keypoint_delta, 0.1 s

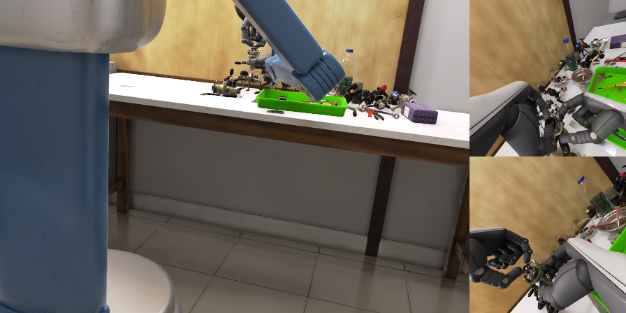R 94 148 1937, -68 11 73, 73 9 67, 23, tips 21 43 176, 33 87 178, 9 88 177, -15 61 79, -31 59 72. L 87 89 1955, 1 99 -14, -70 -9 -71, 5, tips 22 -47 156, 29 -82 158, 9 -64 107, -14 -58 95, -30 -56 85. Camera 1040, 2 28 96, 100 -8 0

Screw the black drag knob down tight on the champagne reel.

R500499500511501510489498490t506534488i497478491m500487495r500500500l501499500 L500501500503500503497499496t495492498i504507498m500501499r500500500l500500500
